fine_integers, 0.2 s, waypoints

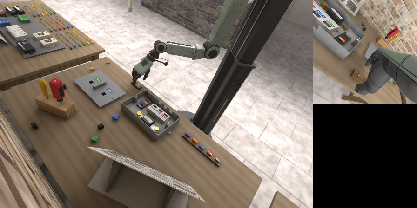R 549 119 62, 13 -12 -98, 70 72 0, 47, tips 20 8 148, 20 94 140, 8 53 90, -13 48 80. Base. Camera 585 1077 835, -14 -69 -71, -99 2 17
54901,11911,6161,11209,27563,-981,4652,1952,774,14833,2010,9413,14012,805,5259,8967,-1326,4805,7967,0,0,0

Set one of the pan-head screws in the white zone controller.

54863,11917,6177,11210,27576,-966,2378,2221,2471,12874,2288,7840,13097,805,5199,8996,-1325,4804,7977,-6,0,10
